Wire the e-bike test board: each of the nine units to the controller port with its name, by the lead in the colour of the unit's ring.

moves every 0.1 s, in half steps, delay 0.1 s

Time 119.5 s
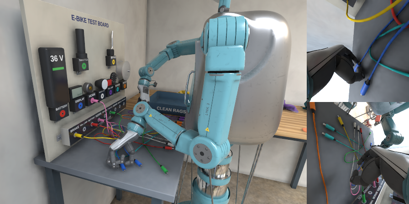C517 R484583475460591504530518406012t517528606i518566608m506543574e536501542 L478606385516592465591501542004t517467606i518439608m506457574e545567362

Lt500498500i500505500
Lt500502500i500500501
Lt501493496i501507496m500500498
Lt502484491i503515491m500500497
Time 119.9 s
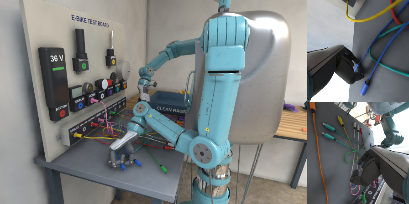C517 R484583475460591504530518406012t517528606i518566608m506543574e536501542 L478606385516592465591500542003t517467606i518441608m506457574e545567362

L503502499t503478486i504520486m500500497
L503494499m500500497e493498496
L502486501t503479487i504521486m500500497
L498474506500504500500t503483491i503518489m500500497
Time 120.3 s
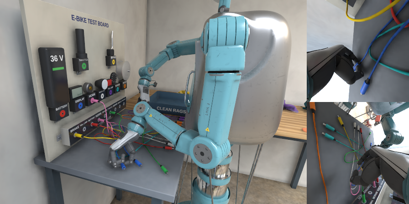C517 R484583475460591504530518406012t517528606i518566608m506543574e536501542 L478605385517592465591500542000t517463604i519443607m506457570e544567361

L494464515500510500500t502487494i502515492m500500497
L493448529500520500500t502491496i502511494m500500497
L489436541502528501500t502492496i502510494m500500497
L489440548503534499500m500500497
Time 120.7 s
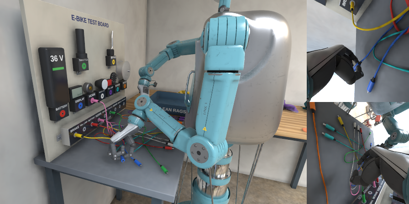C517 R484583475460591504530518406012t517528606i518566608m506543574e536501542 L477596389512592463595500532000t517464605i520442608m506457566e541567362

L487448551503538499500
L487460554503538499500m500499498
L487470554502538501500
L486478553503538499500e472496503
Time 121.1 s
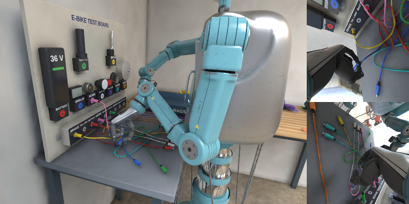C517 R484583475460591504530518406012t517528606i518566608m506543574e536501542 L474586400502593463600500506000t517464605i521443608m506456564e536567364

L487484551503538499500
L487490551503538499500
L488492553503538499500
L487494554503538499500
